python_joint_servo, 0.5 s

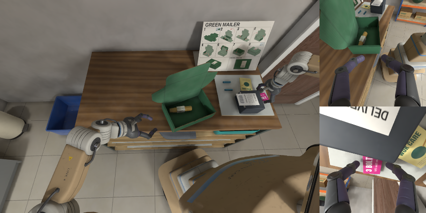R joints 107 64 -130 94 -69 -1 126, 343 -520 39, -2 -14 -99, 99 -13 0, 64, tips 0 -41 146, 0 40 147. L joints 79 60 -78 103 -54 30 143, 393 185 179, 1 -79 -62, -100 -1 0, 40, tips 0 29 146, 0 -28 147. Torso joints 489. Base. Camera 193 235 810, 39 -17 -91, -39 -92 0
right.servo_j([1.874, 1.117, -2.261, 1.640, -1.209, -0.026, 2.201])
right.gripper.move(0.064)
right.move_thumb(0.000, -0.041, 0.146)
right.move_index(0.000, 0.040, 0.147)
left.servo_j([1.385, 1.040, -1.356, 1.797, -0.947, 0.532, 2.488])
left.gripper.move(0.040)
left.move_thumb(0.000, 0.029, 0.146)
left.move_index(0.000, -0.028, 0.147)
torso.move(0.489)
base.move(0.000, 0.000, 0.000)

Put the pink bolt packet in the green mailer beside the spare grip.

right.servo_j([1.791, 1.122, -2.194, 1.611, -1.203, -0.051, 2.179])
right.gripper.move(0.056)
right.move_thumb(0.000, -0.035, 0.146)
right.move_index(0.000, 0.034, 0.147)
left.servo_j([1.379, 1.039, -1.359, 1.793, -0.943, 0.530, 2.482])
left.gripper.move(0.041)
left.move_index(0.000, -0.029, 0.147)
torso.move(0.492)
